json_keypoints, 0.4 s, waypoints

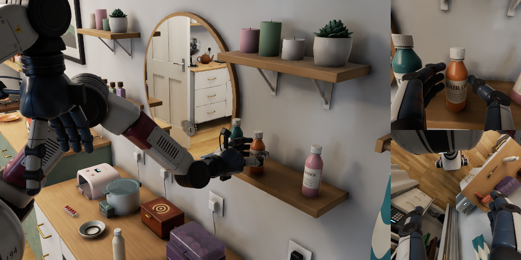R 316 47 235, 0 0 -100, 0 100 0, 126, tips 0 -75 145, 23 74 147, 0 74 147, -23 74 147. L 667 511 69, 71 71 0, 71 -71 0, 45, tips 0 32 145, 23 -28 147, 0 -31 147, -23 -30 146. Camera 596 -452 487, -10 93 -35, 99 11 0
{"right": {"points": [315.5, 46.7, 355.1, 315.4, -26.2, 235.1, 315.6, 119.9, 235.2], "thumb": [0.0, -75.3, 145.1], "index": [23.0, 73.6, 146.7], "middle": [0.0, 73.6, 146.7], "ring": [-23.0, 73.6, 146.7]}, "left": {"points": [582.4, 425.8, 69.2, 690.4, 487.5, 69.0, 644.1, 533.8, 69.3], "thumb": [0.0, 32.2, 144.8], "index": [23.0, -27.8, 146.6], "middle": [0.0, -31.0, 146.8], "ring": [-23.0, -29.8, 146.4]}}

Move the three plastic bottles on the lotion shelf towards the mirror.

{"right": {"points": [315.3, 46.7, 355.3, 315.3, -26.3, 235.2, 315.4, 119.8, 235.3]}, "left": {"points": [582.1, 426.1, 69.5, 694.0, 483.7, 69.4, 640.4, 537.7, 69.7], "thumb": [0.0, 38.1, 144.7], "index": [23.0, -34.9, 146.5], "middle": [0.0, -35.7, 146.8], "ring": [-23.0, -34.8, 146.3]}}
